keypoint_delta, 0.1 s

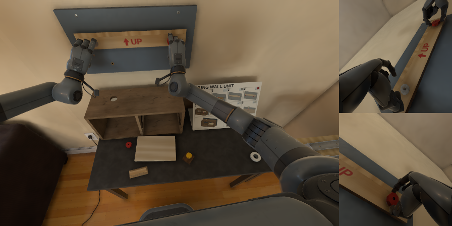R 9 293 640, -10 0 100, 6 -100 1, 18, tips 12 21 123, 25 67 125, 6 45 64, -14 43 57. L -332 290 584, -9 0 100, -50 87 -5, 25, tips 17 -18 107, 27 -75 109, 6 -44 74, -13 -40 67. Base. Head -9 52. Camera 810, 0 78 62, 100 0 0

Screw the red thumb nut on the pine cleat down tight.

R500500500499505500500496501t501497500i500503500m500500500r500500500 L500500500498504500502496501t500500500i500500500m500500500r500500499 B500500500
